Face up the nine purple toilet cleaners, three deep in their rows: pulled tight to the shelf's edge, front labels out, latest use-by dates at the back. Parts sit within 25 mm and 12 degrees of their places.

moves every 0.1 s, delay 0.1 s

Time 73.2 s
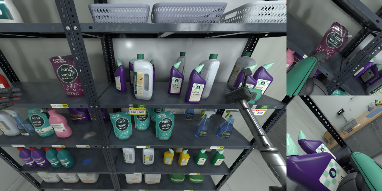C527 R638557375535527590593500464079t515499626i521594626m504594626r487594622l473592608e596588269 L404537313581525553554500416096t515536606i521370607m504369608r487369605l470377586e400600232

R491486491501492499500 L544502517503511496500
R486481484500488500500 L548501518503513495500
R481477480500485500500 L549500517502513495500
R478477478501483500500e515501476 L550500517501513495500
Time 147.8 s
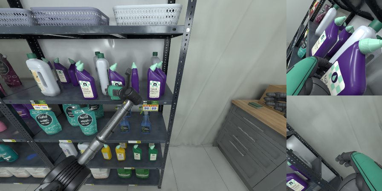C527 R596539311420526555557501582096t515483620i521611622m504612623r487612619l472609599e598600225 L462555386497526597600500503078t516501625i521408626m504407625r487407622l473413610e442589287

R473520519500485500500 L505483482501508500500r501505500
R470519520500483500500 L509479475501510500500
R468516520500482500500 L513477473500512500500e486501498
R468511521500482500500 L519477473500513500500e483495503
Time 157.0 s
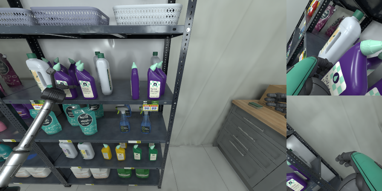C527 R597539310422526556558500581096t515483620i521611622m504612623r487612619l472609599e597600225 L382555387502526596600500498088t516506624i521403626m504403625r487403621l473406608e402589269

L498479466501502500500t499508496r500489497l499486492e485500479
L496477460500503500500e482498475
L494476456500504500500r500497499e482499472
L492478453500505500500l499497498
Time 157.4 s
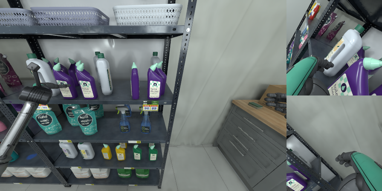C527 R597539310422526556558500581096t515483620i521611622m504612623r487612619l472609599e597600225 L380547373504526597600500496096t515517620i521393624m504389623r487389619l472393600e396590260

L491481452500505500500
L490485450500504500500
L490491450500503500500l501500500
L490496453500502500500l500501500e505511470
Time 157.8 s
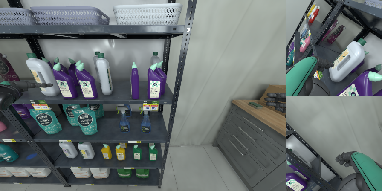C527 R597539310422526556558500581096t515483620i521611622m504612623r487612619l472609599e597600225 L377539352510525596599500490096t515517620i521393624m504388623r487388619l471390598e392591247

L489499458e507510474
L490500466e509509481
L492500475l499497498e508507487
L496500486
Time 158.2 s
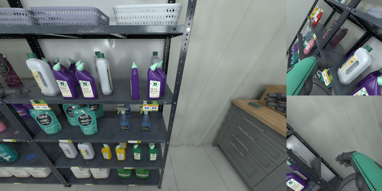C527 R597539310422526556558500581096t515483620i521611622m504612623r487612619l472609599e597600225 L373538334512525596599501488096t515517620i521393624m504388623r487388619l472394601e395596236

hold
Ll500499499
hold
hold
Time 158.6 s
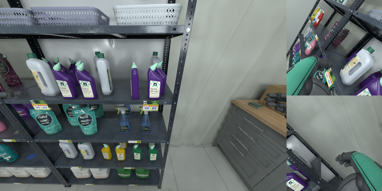C527 R597539310422526556558500581096t515483620i521611622m504612623r487612619l472609599e597600225 L372538331512525596599500488096t515517620i521393624m504388623r487388619l472391599e397597234

Ll499497498
L499500500
L499501501l499497498
Ll501500500
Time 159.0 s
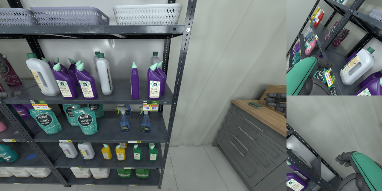C527 R597539310422526556558500581096t515483620i521611622m504612623r487612619l472609599e597600225 L372538331512525596599500488096t515517620i521393624m504388623r487388619l472390599e397597234

Ll501501501
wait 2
B500501500
B500503500
B501506500
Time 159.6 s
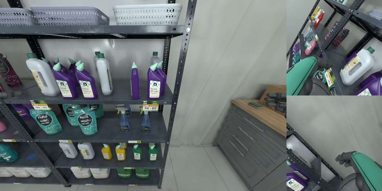C527 R597539310422526556558500581096t515483620i521611622m504612623r487612619l472609599e597600225 L371538331512525596599500488096t515517620i521393624m504388623r487388619l472391599e397597234

B501510500
B502513500
B502516500
L498500500 B503518500
